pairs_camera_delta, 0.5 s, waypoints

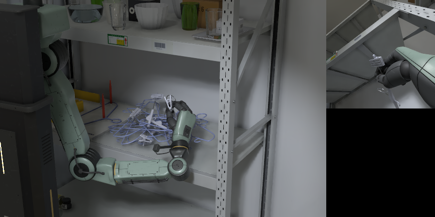R 25 -9 1949, -42 -53 73, 63 -76 -19, 0, tips 20 54 147, 30 62 150, 6 59 148, -14 52 67. Base. Camera 901, -1 -94 -35

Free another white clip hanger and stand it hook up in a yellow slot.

position x=-19 y=+37 z=-31 rotation rx=+14.1 ry=-2.8 rz=+0.5 thumb thumb_x=+3 thumb_y=+21 thumb_z=-9 index index_x=-3 index_y=-13 index_z=-6 middle middle_x=+0 middle_y=-9 middle_z=-5 ring ring_x=+0 ring_y=+0 ring_z=+0 | base forward=+0 left=+0 turn_left=+0.0
